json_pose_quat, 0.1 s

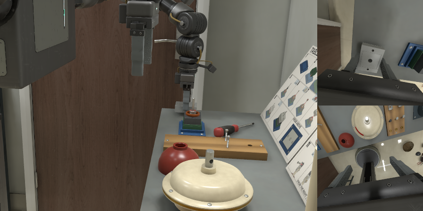R 363 -133 294, 0 0 -100, 0 -100 0, 110. L 438 479 37, 0 0 -100, 0 -100 0, 57. Base. Camera 475 -918 444, -9 95 -29, 99 11 4
{"right": {"position": [0.363, -0.133, 0.294], "rotation": [0.000, 1.000, 0.000, -0.001], "gripper": 0.110}, "left": {"position": [0.438, 0.479, 0.037], "rotation": [0.001, 1.000, 0.002, -0.001], "gripper": 0.057}, "base": [0.000, 0.000, 0.000]}

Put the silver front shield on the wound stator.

{"right": {"position": [0.363, -0.134, 0.294], "rotation": [0.000, 1.000, 0.000, 0.000]}, "left": {"position": [0.441, 0.458, 0.081], "rotation": [0.001, 0.988, -0.155, -0.001], "gripper": 0.047}}
